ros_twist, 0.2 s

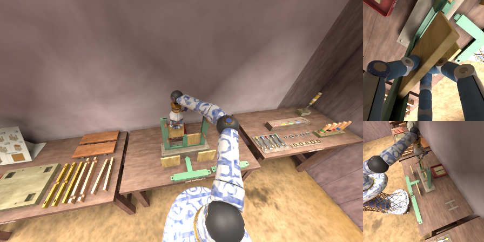R 632 68 317, 3 5 -100, -100 -5 -3, 5, tips 0 -13 146, 4 8 142, -6 7 144. Base. Head -10 43. Camera 22 136 942, 72 -13 -68, -18 -98 0

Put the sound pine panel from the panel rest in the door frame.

twist: {linear: {x: -0.002, y: 0.001, z: -0.009}, angular: {x: 0.00, y: 0.00, z: 0.00}}
gripper: {position: 0.024}
thumb: {thumb_x: 0.000, thumb_y: 0.000, thumb_z: 0.000}
index: {index_x: 0.000, index_y: 0.000, index_z: 0.000}
middle: {middle_x: 0.000, middle_y: 0.000, middle_z: 0.000}
cmd_vel: {linear: {x: 0.000, y: 0.000}, angular: {z: 0.00}}
head: {pan: 0.00, tilt: 0.00}
